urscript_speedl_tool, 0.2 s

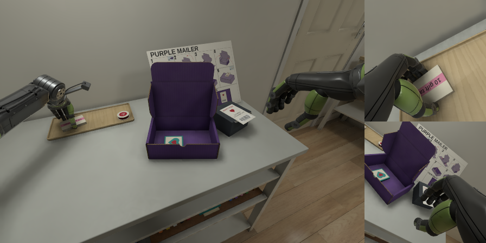R 220 223 310, -16 97 19, -40 -24 88, 36, tips 15 21 125, 21 72 126, 4 72 125, -13 72 122, -28 75 109. L -460 438 573, 0 100 -2, 59 -2 -80, 61, tips 15 -9 124, 21 -85 125, 4 -85 125, -13 -84 121, -27 -90 109. Base. Head 13 37. Camera 458, 0 61 79, 100 0 0

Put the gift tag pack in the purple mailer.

speedl(in_tool([0.000, 0.000, 0.000, 0.00, 0.00, 0.00]), a=5) # right
rq_move(158) # right
set_thumb([0.000, 0.000, 0.000]) # right
set_index([0.000, 0.000, 0.000]) # right
set_middle([0.000, 0.000, 0.000]) # right
set_ring([0.000, 0.000, 0.000]) # right
set_little([0.000, 0.000, 0.000]) # right
speedl(in_tool([0.000, 0.000, 0.000, 0.00, 0.00, 0.00]), a=5) # left
rq_move(137) # left
set_thumb([0.001, -0.026, -0.004]) # left
set_index([0.001, 0.019, 0.000]) # left
set_middle([-0.001, 0.020, -0.005]) # left
set_ring([0.000, 0.008, 0.000]) # left
set_little([0.000, 0.000, 0.000]) # left
set_base([0.000, 0.000, 0.00])
set_head([0.00, 0.00])
